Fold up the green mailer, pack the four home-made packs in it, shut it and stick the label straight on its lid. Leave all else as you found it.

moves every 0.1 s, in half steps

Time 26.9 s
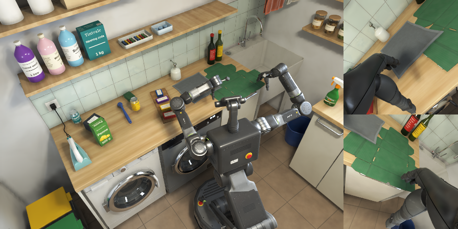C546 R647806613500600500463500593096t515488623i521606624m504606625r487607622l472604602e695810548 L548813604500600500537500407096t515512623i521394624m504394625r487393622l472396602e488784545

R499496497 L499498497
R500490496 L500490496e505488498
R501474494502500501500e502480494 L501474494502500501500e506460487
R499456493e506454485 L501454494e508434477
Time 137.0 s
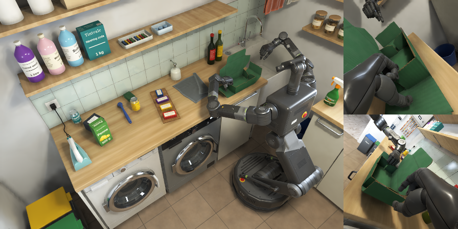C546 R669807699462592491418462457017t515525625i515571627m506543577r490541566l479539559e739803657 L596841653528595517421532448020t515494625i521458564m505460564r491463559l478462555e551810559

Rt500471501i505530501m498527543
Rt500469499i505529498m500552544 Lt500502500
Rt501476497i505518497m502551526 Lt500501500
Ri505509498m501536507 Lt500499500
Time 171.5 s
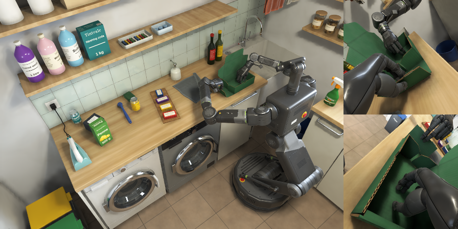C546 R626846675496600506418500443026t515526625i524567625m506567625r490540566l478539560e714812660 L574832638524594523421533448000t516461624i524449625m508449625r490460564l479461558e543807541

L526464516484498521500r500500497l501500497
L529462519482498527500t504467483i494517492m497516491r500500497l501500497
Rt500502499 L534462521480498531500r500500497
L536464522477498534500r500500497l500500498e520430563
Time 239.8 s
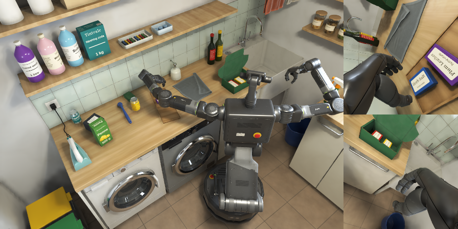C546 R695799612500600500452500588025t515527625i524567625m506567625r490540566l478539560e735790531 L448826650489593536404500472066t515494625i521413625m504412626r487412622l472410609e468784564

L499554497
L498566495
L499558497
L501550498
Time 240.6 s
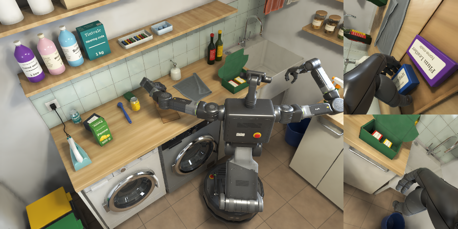C546 R695799612500600500452500588025t515527625i524567625m506567625r490540566l478539560e735790531 L448844649490593536404500472066t515494625i521413625m504412626r487412622l472410609e468789564

hold
Lt500496500i500506500m500505500r500505500l500504500
hold
Lt500496500i500506500m500505500l500504500
Lt500496500i500505500m500505500r500505500l500504500
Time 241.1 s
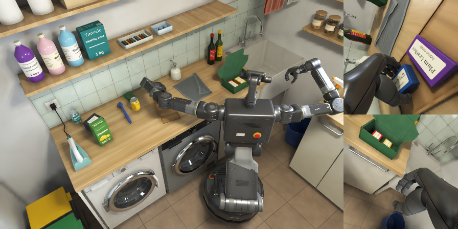C546 R695799612500600500452500588025t515527625i524567625m506567625r490540566l478539560e735790531 L448844649490593536404500472056t515490625i521419625m504418626r487417622l472415609e468789564

Lt500496500i500505500m500505500r500505500l500505500
Lt500496500i500505500m500505500r500505500
Lt500496500i500505500m500506500r500505500l500504500
Lt500501500i500505500m500501500r500506500l500504500
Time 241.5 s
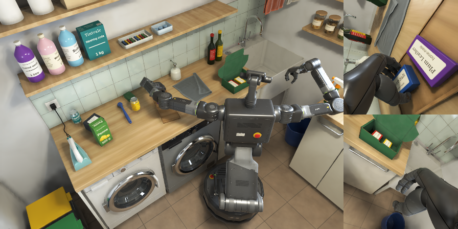C546 R695799612500600500452500588025t515527625i524567625m506567625r490540566l478539560e735790531 L448844649490593536404500472049t515487625i521423625m504423626r487423622l473421609e468789564

Lt500496499i500501500m500501499l500505500
Lt501489499i500503500m500501499r500501499
Lt501483498i500505499m500503499r500502499
Li500506499
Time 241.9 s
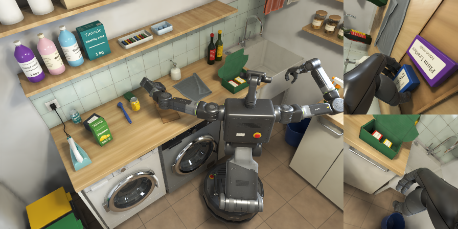C546 R695799612500600500452500588025t515527625i524567625m506567625r490540566l478539560e735790531 L448844649490593536404500472047t516485624i521423625m504423625r487424622l473425609e468789564

Lt500485498i500509499m500506499r501502500l500502500
hold
hold
L504468502
L507438503
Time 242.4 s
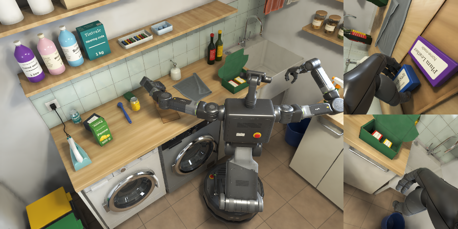C546 R695799612500600500452500588025t515527625i524567625m506567625r490540566l478539560e735790531 L448840650489593536404500472047t516485624i521424625m504424625r488424622l473427609e468789564

L516412509
Re501500498 L528406512e501470498
L547412512500498500500
L565428506500492500500
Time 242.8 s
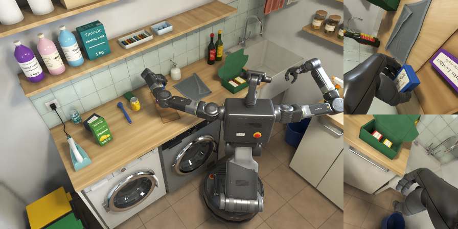C546 R695799612500600500452500588025t515527625i524567625m506567625r490540566l478539560e735790531 L455824652489593536404500471047t516485624i521424626m504424625r488424622l473427609e467784563

L585456495500486500500t499485498i500508499
L599476488500482500500
L611488485500482500500
L616490483501480498500
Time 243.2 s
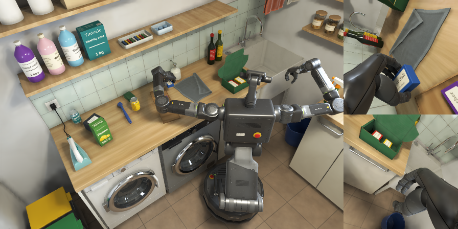C546 R695799611500600500452500588025t515527625i524567625m506567625r490540566l478539560e735790531 L474819650484593534409499459047t515485624i521424626m504424625r488424622l473427609e464786552

L619492482501480498500
L619494482501480498500
L618494484498480499500
L616494483499480497500
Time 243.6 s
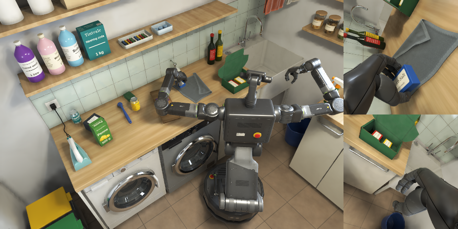C546 R695799611500600500452500588025t515527625i524567625m506567625r490540566l478539560e735790531 L497818646479593532415499447047t515485624i521424626m504424625r488424622l473427609e463787548

L616494483501480498500
L616496483501478498500
Re502500501 L616494483498478499500e512476542
L614494484498480499500e516468553
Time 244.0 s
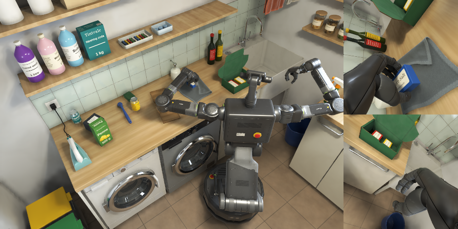C546 R695799611500600500452500588025t515527625i524567625m506567625r490540566l478539560e735790531 L517818643476593529423500436047t515485624i521424626m504424625r488424622l473427609e464785554

L614492484501480498500e525460563
L614496484501478498500e534454573
L615494482499478497500
L612494483498478499500
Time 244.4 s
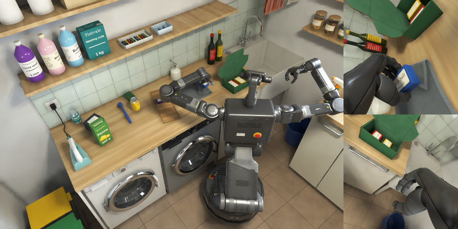C546 R695799612500600500452500588025t515527625i524567625m506567625r490540566l478539560e735791531 L543816639472593525434500425047t515485624i521424626m504424625r488424622l473427609e471776568

L615494482500478500500
L614496484500480500500
L611496491501486498500e593446586
L605496504501492498500e596454576
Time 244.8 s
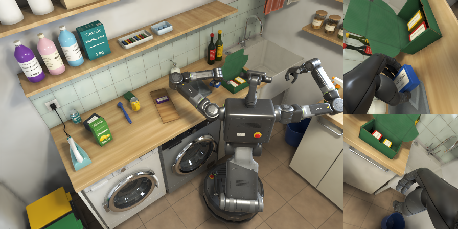C546 R695799612500600500452500588025t515527625i524567625m506567625r490540566l478539560e735791531 L565816637469593522443500418047t515485624i521424626m504424625r488424622l473427609e487766587

L600500526501502498500
L591502546498514499500
L585504561498524499500
L582506568501530498500
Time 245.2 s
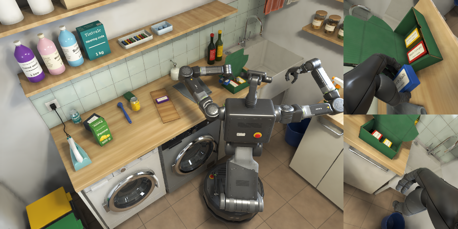C546 R695800612500600500452500588025t515527625i524567625m506567625r490540566l478539560e735790531 L585817646471593524435499424047t515485624i521424626m504424625r488424622l473427609e504763599

L581506570501532498500e562514538
L580506572501530498500e566512535
L582504573503530499500e569512532
L577504568503530499500
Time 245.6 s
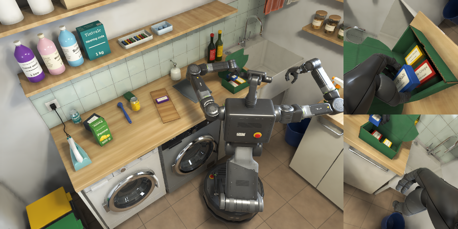C546 R695800612500600500452500588025t515527625i524567625m506567625r490540566l478539560e735790531 L602819661477593529421499439047t515485624i521424626m504424625r488424622l473427609e518765607

L548502545501520498500
Lt498485498m501505499r500502499
L495496502
L494494498503502499500
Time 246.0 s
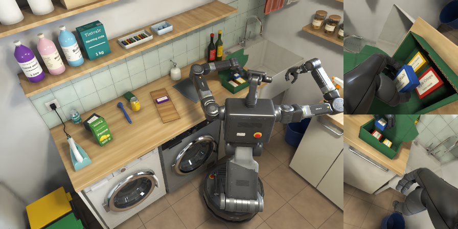C546 R695799612500600500452500588025t515527625i524567625m506567625r490540566l478539560e735791531 L607819665479593531417500444047t514485624i521424626m505424625r488423622l473427609e523767609

hold
hold
L498532499
L496566498
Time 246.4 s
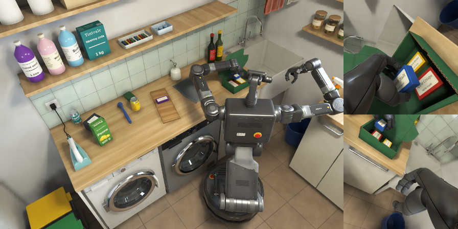C546 R695799612500600500452500588025t515527625i524567625m506567625r490540566l478539560e735790531 L607823665479593531417500444047t514485624i521424626m505424625r488423621l473427609e523768609

L494584498t501485498r500502500
L496574498e507534509
L498562499
L499548497
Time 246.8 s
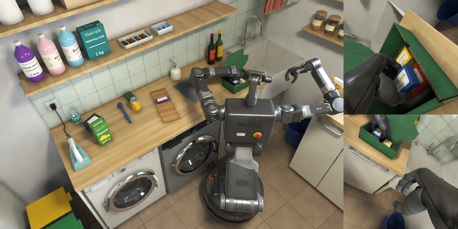C546 R695800612500600500452500588025t515527625i524567625m506567625r490540566l478539560e735791531 L607838665479593531417500444047t514486624i521424626m505424625r488423622l473427609e523776611

L499524497
hold
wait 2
L496504498t501492499i500504499m500503499r500501500
Lt500499500i500500501m500501500r500500501
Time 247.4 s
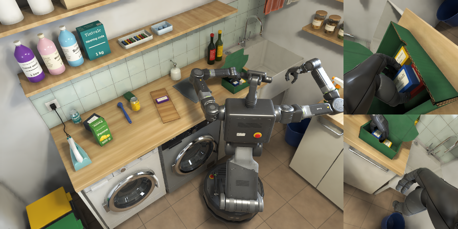C546 R695799612500600500452500588025t515527625i524567625m506567625r490540566l478539560e735791531 L607839665479593532417500444047t514486624i521424625m505424625r487423622l473427609e523778611

Lt500501500i500499500m500499500r500499500l500499500
Lt500501500i500498500m500498500r500498500l500498500
Lt500502500i500498500m500497500r500497499l500497500
Lt500502500i500497500m500497500r500497500l500496500
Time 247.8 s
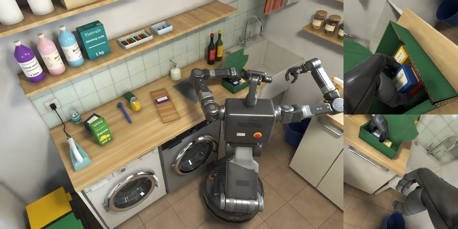C546 R695800612500600500452500588025t515527625i524567625m506567625r490540566l478539560e735791531 L607840665479593531417500444052t514488624i521421626m505421625r487421622l473425609e523778611

Lt501505500i500494500m500494500r500493500l500492500
Lt501503500l500490500
L499496497l500492500
Lr500499500
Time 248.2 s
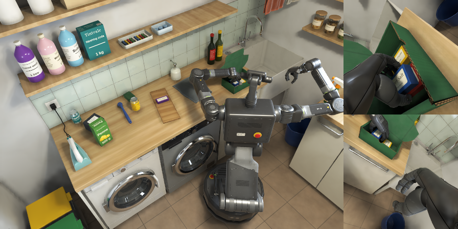C546 R695799612500600500452500588025t515527625i524567625m506567625r490540566l478539560e735791531 L607840665479593531417500444061t515492624i521416626m505416625r487415622l473414609e523778611

L499476497
L496440498
L490412493500498500500t500499500e488454488
L477404483e477448482
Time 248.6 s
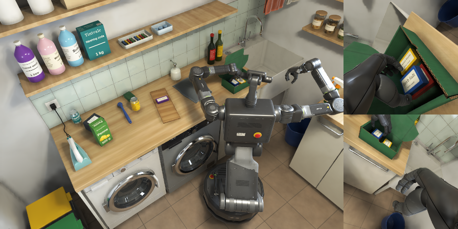C546 R695800612500600500452500588025t515527625i524567625m506567625r490540566l478539560e735791531 L606828664479593531417500444061t515491624i521416626m505416625r487415622l473413609e522773610

L459418469500494500500e465450476
L440438452500486500500
L424462439500476500500
L415478428500470500500
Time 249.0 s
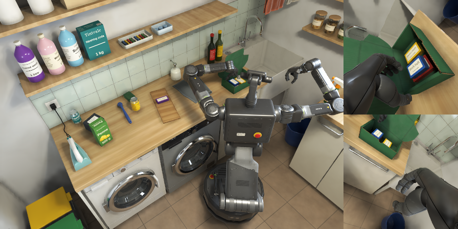C546 R695799612500600500452500588025t515527625i524567625m506567625r490540566l478539560e735791531 L593817654476593529424501435060t515491624i521416626m505415625r487415622l473413609e512765604

L413488425500466500500
L410492422498462499500
L407494427498462499500e442490457
L403496436498464499500e436496452
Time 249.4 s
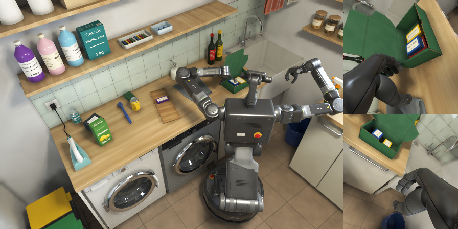C546 R695799612500600500452500588025t515527625i524567625m506567625r490540566l478539560e735791531 L578816641471593523440501420060t515491624i521416626m505415625r487415622l473413609e499763596

L396496453497466497500e428508445
L387498473499468493500e419520435
L379500487498470490500e415534424
L377500492498470488500e418542417
